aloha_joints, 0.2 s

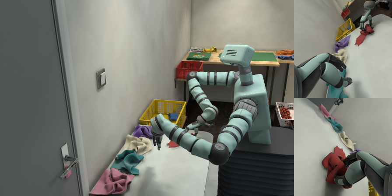R joints 104 27 -110 131 55 -102 156, 380 24 136, 16 6 -98, 93 34 17, 31, tips 13 17 104, 17 62 105, 3 61 105. L joints 32 75 -5 102 128 -89 -11, 494 346 250, 0 -1 -100, -50 87 -1, 29, tips 13 -18 104, 18 -60 105, 3 -60 105. Torso joints 166. Base. Camera 153 1553 997, 29 -89 -36, -96 -29 -3
[0.565, 1.314, -0.095, 1.776, 2.232, -1.557, -0.189, 0.36, 0.013, -0.018, 0.104, 0.018, -0.060, 0.105, 0.003, -0.060, 0.105, 1.819, 0.466, -1.913, 2.287, 0.959, -1.774, 2.730, 0.39, 0.013, 0.017, 0.104, 0.017, 0.062, 0.105, 0.003, 0.061, 0.105, 0.166, 0.000, 0.000, 0.000]

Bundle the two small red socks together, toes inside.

[0.565, 1.314, -0.095, 1.776, 2.232, -1.557, -0.189, 0.37, 0.013, -0.018, 0.104, 0.018, -0.061, 0.106, 0.003, -0.061, 0.105, 1.821, 0.467, -1.912, 2.295, 0.964, -1.782, 2.736, 0.39, 0.012, 0.017, 0.105, 0.017, 0.061, 0.105, 0.004, 0.060, 0.105, 0.167, 0.000, 0.000, 0.000]
